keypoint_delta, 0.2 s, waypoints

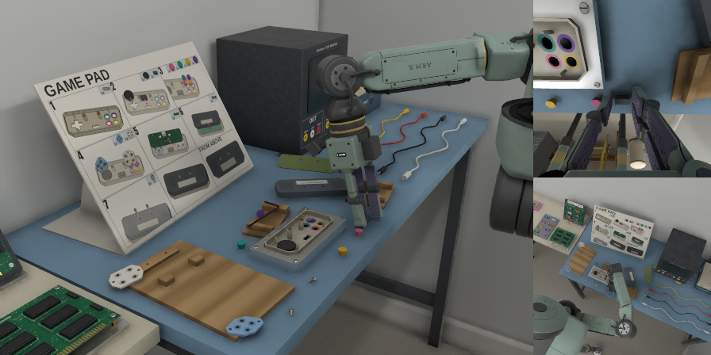R 176 461 885, 22 96 -15, 54 1 84, 30. Base. Camera 487, 0 41 91, 100 0 0

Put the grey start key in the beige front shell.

R500497500498500502500500501 B500500500
